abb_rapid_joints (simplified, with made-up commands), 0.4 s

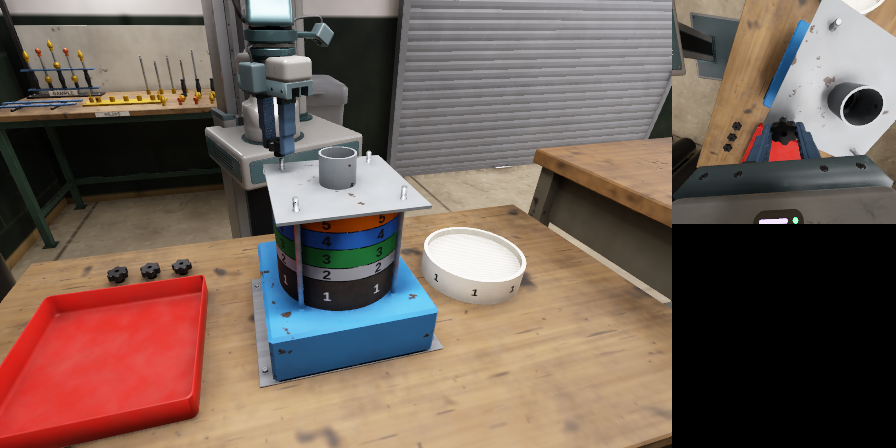R joints 20 13 -3 115 0 52 -125, 449 -162 295, -1 -1 -100, 98 21 -1, 33. Torso joints 545. Base. Camera 942 -386 461, -72 48 -50, 55 83 1
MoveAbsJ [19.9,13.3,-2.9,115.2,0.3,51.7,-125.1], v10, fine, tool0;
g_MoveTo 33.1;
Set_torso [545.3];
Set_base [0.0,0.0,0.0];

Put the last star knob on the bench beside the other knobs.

MoveAbsJ [24.6,12.5,-10.0,115.8,2.2,52.1,-109.9], v200, fine, tool0;
g_MoveTo 23.2;
Set_base [-0.1,0.0,0.0];
